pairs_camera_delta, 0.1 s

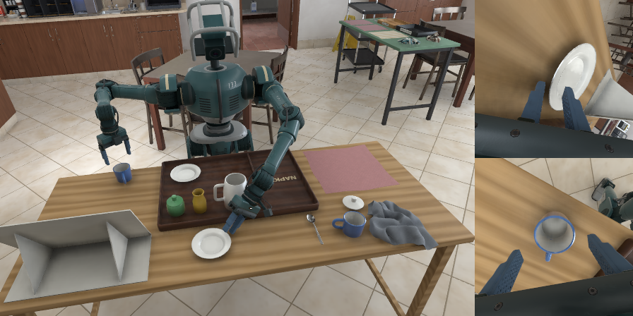R -514 -5 1373, 3 84 55, 66 -43 62, 94. L -28 250 1119, -56 83 8, -61 -34 -72, 26. Base. Camera 863, -4 -83 -56

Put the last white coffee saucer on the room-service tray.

L: position x=+0 y=+3 z=+2 | base forward=+0 left=+0 turn_left=+0.0
